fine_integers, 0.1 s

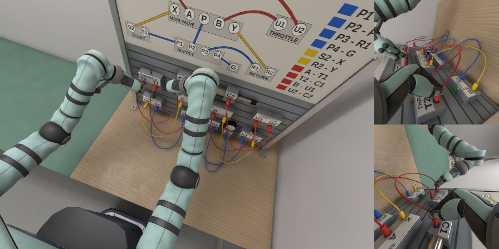R 667 -124 308, 56 -2 -83, -4 100 -5, 0, tips 13 35 105, 14 41 105, 5 37 60. L 667 42 238, 54 5 -84, -1 100 5, 0, tips 12 -34 105, 14 -42 105, 5 -37 58. Base. Camera 258 -247 809, 50 8 -86, 33 -94 11
66676,-12420,30832,-672,25497,-481,0,1328,3512,10547,1438,4105,10489,513,3694,5985,66699,4167,23774,43,25700,707,0,1190,-3371,10509,1422,-4191,10516,532,-3654,5796,0,0,0

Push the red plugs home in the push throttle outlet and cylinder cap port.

66794,-12383,30749,-677,25499,-481,54,1588,6544,9040,1988,1377,8793,513,3694,5770,66708,4198,23766,42,25703,705,0,1390,-4971,9909,1622,-2891,9916,531,-3654,5496,1,2,1
